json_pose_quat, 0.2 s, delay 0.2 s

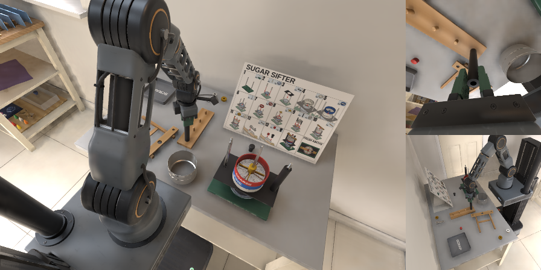R 440 58 142, 0 0 -100, -71 -71 0, 21. Base. Camera -36 -217 741, 57 25 -78, 45 -89 5
{"arm": {"position": [0.440, 0.058, 0.142], "rotation": [0.000, 0.924, -0.382, 0.001], "gripper": 0.021}, "base": [0.000, 0.000, 0.000]}

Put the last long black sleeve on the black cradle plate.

{"arm": {"position": [0.440, 0.057, 0.169], "rotation": [0.000, 0.925, -0.381, 0.001], "gripper": 0.000}, "base": [0.000, 0.000, -0.001]}
